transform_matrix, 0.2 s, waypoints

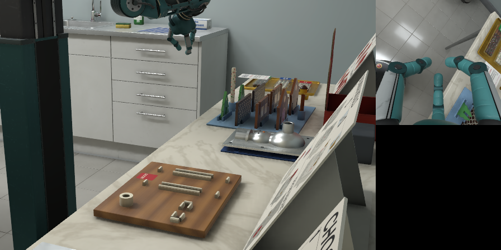R 226 443 988, -11 56 -82, 98 19 0, 30, tips 0 -23 153, 20 12 152, -20 12 153. Base. Camera 917 -1252 1234, -35 89 -29, 93 37 2
matrix: -0.153 0.983 -0.106 0.226 0.808 0.186 0.558 0.443 0.568 0.000 -0.823 0.988; gripper: 0.030; thumb: 0.000 -0.023 0.153; index: 0.020 0.012 0.152; middle: -0.020 0.012 0.153
base: 0.000 0.000 0.000

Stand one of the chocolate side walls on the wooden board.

matrix: -0.153 0.982 -0.107 0.227 0.808 0.186 0.559 0.443 0.569 -0.001 -0.822 0.988; thumb: 0.000 -0.023 0.152; index: 0.020 0.012 0.153
base: 0.058 -0.001 -0.043
